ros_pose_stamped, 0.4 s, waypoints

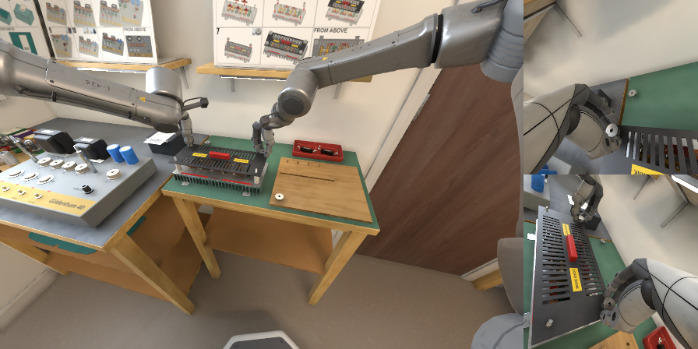R 633 -55 96, 0 1 -100, 88 48 0, 19, tips 16 34 134, 25 70 135, 7 70 135, -11 44 69. L 718 207 97, 0 1 -100, -95 -32 0, 18, tips 16 -34 133, 26 -68 135, 6 -69 135, -11 -43 68. Base. Head -5 41. Camera 141 -9 421, 75 -6 -65, -8 -100 0
right_pose: {position: {x: 0.6325, y: -0.0551, z: 0.0961}, orientation: {x: -0.509, y: -0.861, z: -0.003, w: 0.003}}
right_gripper: {position: 0.0194}
right_thumb: {thumb_x: 0.0159, thumb_y: 0.0339, thumb_z: 0.1337}
right_index: {index_x: 0.0252, index_y: 0.0696, index_z: 0.1347}
right_middle: {middle_x: 0.0069, middle_y: 0.0696, middle_z: 0.1349}
right_ring: {ring_x: -0.0106, ring_y: 0.0439, ring_z: 0.0689}
left_pose: {position: {x: 0.7177, y: 0.2072, z: 0.0973}, orientation: {x: -0.812, y: 0.584, z: 0.004, w: 0.003}}
left_gripper: {position: 0.0183}
left_thumb: {thumb_x: 0.0159, thumb_y: -0.0338, thumb_z: 0.1335}
left_index: {index_x: 0.0256, index_y: -0.0680, index_z: 0.1349}
left_middle: {middle_x: 0.0062, middle_y: -0.0686, middle_z: 0.1348}
left_ring: {ring_x: -0.0106, ring_y: -0.0433, ring_z: 0.0683}
base: {forward: 0.0000, left: 0.0000, turn_left: 0.000}
head: {pan: -0.082, tilt: 0.708}

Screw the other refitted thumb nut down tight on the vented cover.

right_pose: {position: {x: 0.6318, y: -0.0514, z: 0.0964}, orientation: {x: -0.778, y: -0.628, z: -0.001, w: 0.003}}
right_gripper: {position: 0.0035}
right_thumb: {thumb_x: 0.0169, thumb_y: 0.0463, thumb_z: 0.1307}
right_index: {index_x: 0.0253, index_y: 0.0645, index_z: 0.1336}
right_middle: {middle_x: 0.0069, middle_y: 0.0637, middle_z: 0.1329}
right_ring: {ring_x: -0.0106, ring_y: 0.0439, ring_z: 0.0642}
left_pose: {position: {x: 0.7164, y: 0.2099, z: 0.0967}, orientation: {x: -0.527, y: 0.850, z: 0.001, w: -0.001}}
left_gripper: {position: 0.0033}
left_thumb: {thumb_x: 0.0159, thumb_y: -0.0474, thumb_z: 0.1298}
left_index: {index_x: 0.0248, index_y: -0.0600, index_z: 0.1325}
left_middle: {middle_x: 0.0062, middle_y: -0.0619, middle_z: 0.1322}
left_ring: {ring_x: -0.0106, ring_y: -0.0443, ring_z: 0.0632}
base: {forward: 0.0001, left: -0.0001, turn_left: -0.001}
